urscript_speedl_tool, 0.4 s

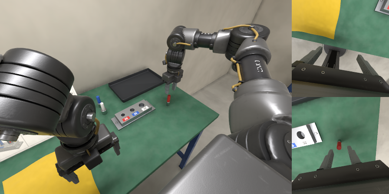R 139 468 579, 0 100 0, 79 0 61, 44. L -135 382 146, 0 100 0, 79 0 61, 110. Base. Camera 586, 0 67 74, 100 0 0

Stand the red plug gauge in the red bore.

speedl(in_tool([-0.007, -0.011, 0.048, 0.00, 0.00, 0.00]), a=5) # right
rq_move(152) # right
speedl(in_tool([0.000, 0.000, 0.000, 0.00, 0.00, 0.00]), a=5) # left
rq_move(0) # left
set_base([0.000, 0.000, 0.000])
